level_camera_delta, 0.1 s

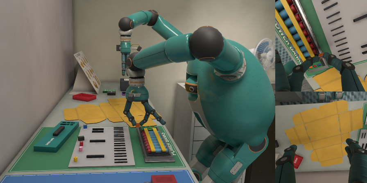R -61 175 1285, 0 100 0, 10 0 -99, 126, tips 0 -75 146, 12 74 147, -12 74 147. L 8 325 913, 4 100 0, -94 4 34, 55, tips 0 14 145, 12 -105 127, -12 -11 147. Base. Camera 386, 1 22 98, 100 -3 0

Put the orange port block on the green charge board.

R500500500 L540501538501502499485t500493497i500499499m500509496 B500500500
